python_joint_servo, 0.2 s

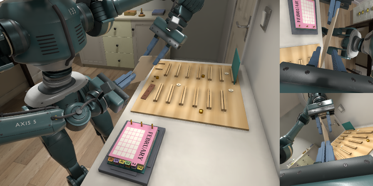R joints 73 45 -95 110 18 28 -100, 403 34 231, 0 100 10, 89 4 -45, 2. L joints 113 44 -108 93 -38 85 142, 409 138 255, -40 -44 -80, -89 -4 46, 32. Torso joints 422. Base. Camera 768 -346 521, -54 62 -56, 78 63 -6
right.servo_j([1.270, 0.790, -1.655, 1.922, 0.323, 0.494, -1.753])
right.gripper.move(0.002)
left.servo_j([1.968, 0.773, -1.893, 1.628, -0.656, 1.486, 2.479])
left.gripper.move(0.032)
torso.move(0.422)
base.move(0.000, 0.000, 0.000)

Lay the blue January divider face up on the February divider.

right.servo_j([1.267, 0.791, -1.655, 1.922, 0.322, 0.495, -1.755])
right.gripper.move(0.000)
left.servo_j([1.969, 0.771, -1.892, 1.619, -0.654, 1.493, 2.476])
